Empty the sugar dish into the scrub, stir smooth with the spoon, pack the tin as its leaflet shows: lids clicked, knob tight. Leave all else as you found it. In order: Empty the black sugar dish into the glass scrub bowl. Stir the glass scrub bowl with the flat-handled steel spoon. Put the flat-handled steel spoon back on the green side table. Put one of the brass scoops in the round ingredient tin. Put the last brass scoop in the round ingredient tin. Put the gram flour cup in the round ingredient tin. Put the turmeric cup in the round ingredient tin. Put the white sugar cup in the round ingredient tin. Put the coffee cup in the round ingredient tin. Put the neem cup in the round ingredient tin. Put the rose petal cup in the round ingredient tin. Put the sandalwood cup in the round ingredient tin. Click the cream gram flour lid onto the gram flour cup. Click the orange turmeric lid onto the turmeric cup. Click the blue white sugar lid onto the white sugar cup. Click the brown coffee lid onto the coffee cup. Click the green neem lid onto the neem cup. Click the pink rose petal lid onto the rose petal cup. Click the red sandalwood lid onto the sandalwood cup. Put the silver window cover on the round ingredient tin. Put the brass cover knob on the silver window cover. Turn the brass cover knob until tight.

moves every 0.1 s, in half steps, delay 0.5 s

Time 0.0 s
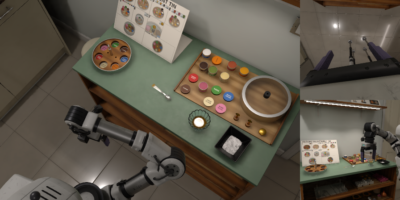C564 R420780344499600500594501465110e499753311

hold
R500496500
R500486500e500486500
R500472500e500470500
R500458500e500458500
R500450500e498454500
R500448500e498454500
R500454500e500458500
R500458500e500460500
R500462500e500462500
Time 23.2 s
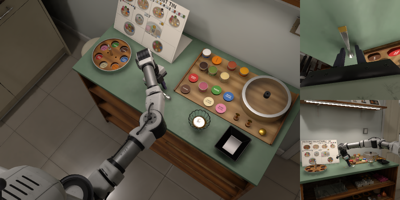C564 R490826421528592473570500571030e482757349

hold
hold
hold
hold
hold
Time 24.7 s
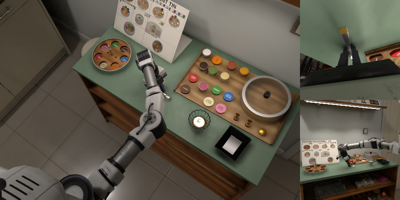C564 R489828421527592472571500570009e482758349

R502464498502500500500
R507430493505500505500
R519410481512502512500
R531414468517502519500
R540428462523500524500
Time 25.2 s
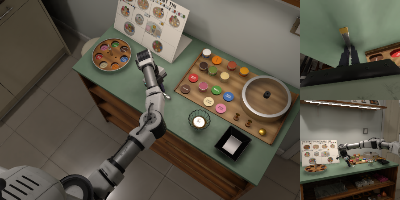C564 R489828421527592472571500570009e482758349

R543446458524500526500
R545462456526502528500
R545470456528500529500
R545476454528500529500
R543480454526500528500
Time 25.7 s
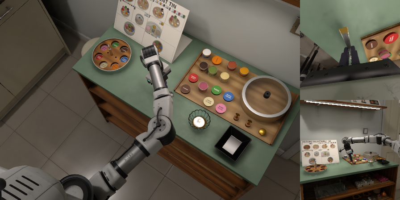C564 R494810416519597482572500570009e490749340

R543484456526500528500
R543486456528500529500
R545486456528502529500
R545486456526502528500
R545484456526500528500
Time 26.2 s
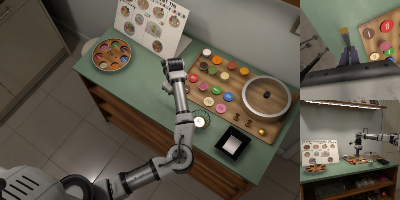C564 R506800404494600506572500570009e506748313

R545484456528500527500e501556441
R545484454528500527500
R545484454526500526500
R541484460522500526500
R533486467521500521500
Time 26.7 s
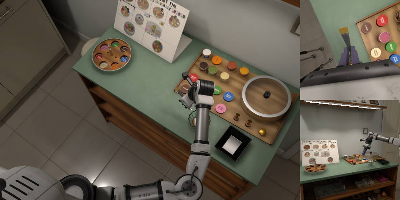C564 R517796393471591530572500569009e511758291

R521492479512500512500
hold
hold
R500502502500500500500
R498504500
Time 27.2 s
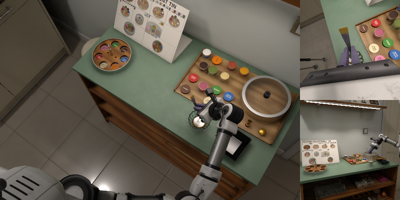C564 R529792381451572550572500569009e511771278

R488520500
R480538499
R484550498
R494550497
R501540494
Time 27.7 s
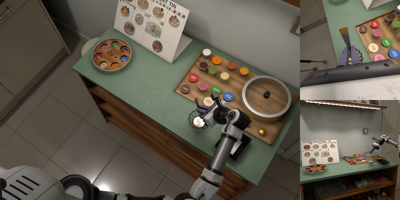C564 R531791379449568553572500570009e510773277

R506528489
R515516492
R522508503
R513502518
R498500528
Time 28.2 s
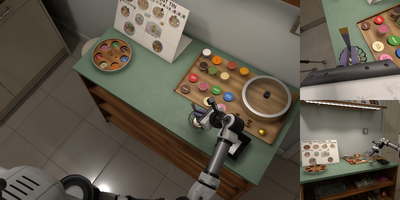C564 R528802379449568553572500569009e509779274

R482500526
R472500514
R468500495
R473500480
R488500470
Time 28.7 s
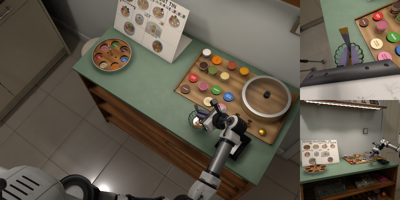C564 R531805380449568553572500570009e509780276

R503500468
R518500474500498502500
R528500486
R532500505
R527500520
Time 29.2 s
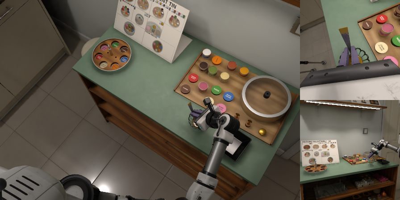C564 R524805380450568553572500569009e508781274

R512500530
R497500532
R482500526
R472500514
R468500495
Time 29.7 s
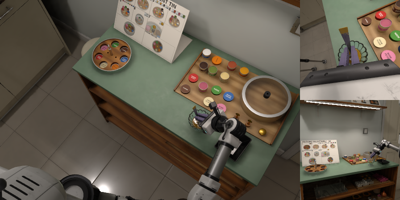C564 R530805377448568552571501570009e508781273

R473500480
R488500470e492514471
R503498468e493510477
R520500475
R528500488
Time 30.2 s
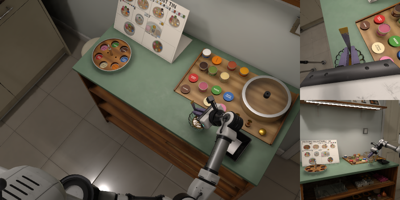C564 R527805383449568552572500570009e509780277

R532500505
R526500518
R512500530
R497500532
R482500526
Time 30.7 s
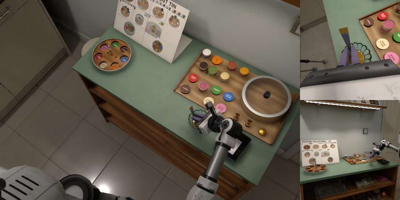C564 R527805376449568553572500570009e507782271

R472500514
R468500495
R473498480
R488498470
R503500468
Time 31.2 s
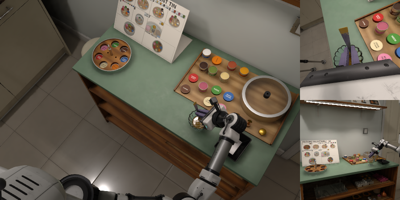C564 R530805382448568552572500570009e509780278

R520502475
R528502488
R532500505
R526500518
R512500530
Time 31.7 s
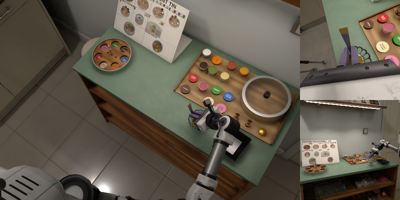C564 R525805378449568553572500570009e508782273

R497500532
R482500526
R474500514
R479500507
hold
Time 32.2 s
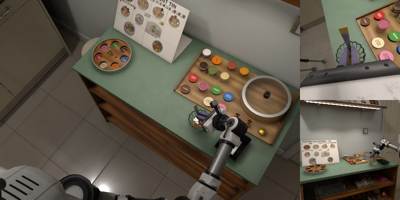C564 R531805378448568552571501570009e508780275

hold
hold
R490498488
R481498479
R488500470
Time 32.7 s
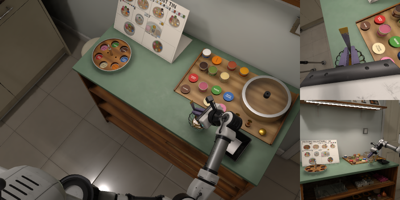C564 R527805383449568553572500570009e509780277

R503500468
R518500474
R528500486
R532500503
R528500518
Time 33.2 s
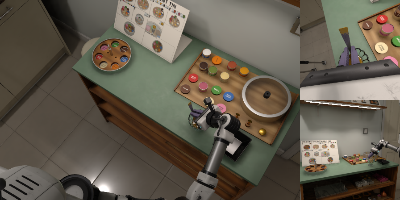C564 R525805380449568553572500570009e508781274

R512500530
R497500534
R480500525
R472500512
R468500495e495518481
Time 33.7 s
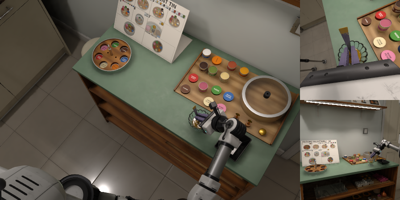C564 R530805377448568552571500570009e508780273

R472500482
R488500470
R503500468
R520500475
R528500488
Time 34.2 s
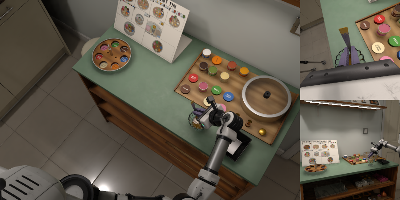C564 R527805382449568552572500570009e509779277

R532500505
R526500518
R512500530
R497500532
R482500526
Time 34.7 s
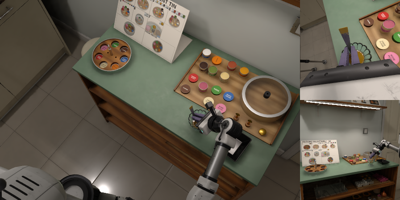C564 R527805376449568553572500570009e508782271

R472500514
R468500495
R473500480
R488498470
R503500468
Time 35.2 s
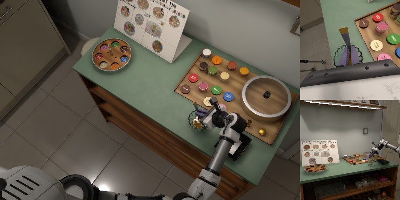C564 R530805382448568552572500570009e509780278

R520500475
R528500486
R532500505
R525502520
R512500530
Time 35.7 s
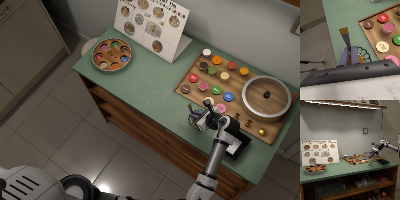C564 R525805378449568553572500570009e508782273

R497500532
R482500526
R472500514
R468500495
R472500482
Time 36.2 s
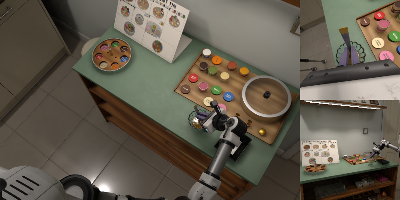C564 R531805378448568552571501570009e508780275

R484500483
hold
hold
hold
R500498500
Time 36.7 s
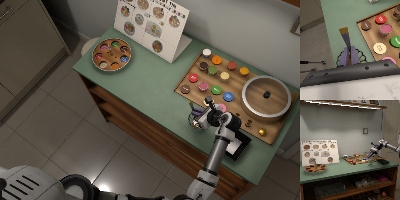C564 R525805382449568553572500570009e508780276

R501498496
R505500483
R512500474
R522500477
R530500490
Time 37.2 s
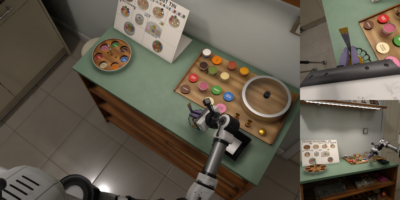C564 R524805380449568552572500570009e508781273

R531500507
R523500522
R509500532
R493502531
R478500523
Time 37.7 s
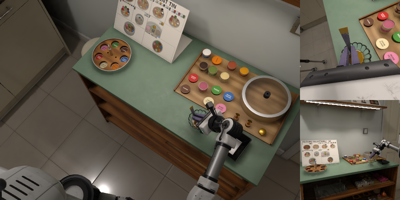C564 R527805376449568553572500570009e508781271

R470500510
R469500493e493516479
R475500478e492518471
R491498468
R507500469
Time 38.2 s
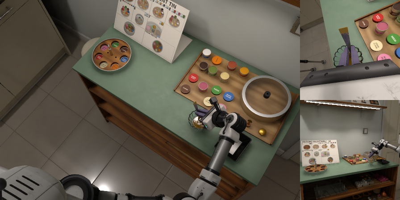C564 R530805382448568552572500570009e509779278

R522500477
R530500490
R531500507
R525500522
R509500532
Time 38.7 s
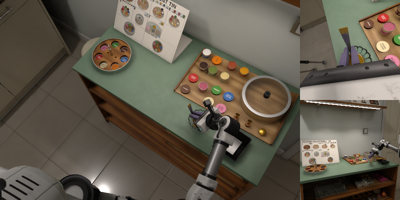C564 R525805378449568553572500570009e508782272

R493500531
R478500523
R470500510
R469500491
R477500478
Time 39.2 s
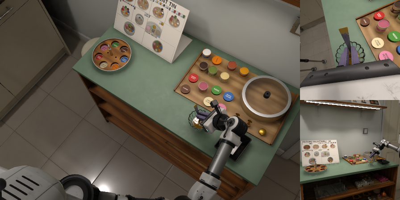C564 R531805379448568552571501570009e508780275

R490500470
R505500468
R522500477
R530500490
R531500507
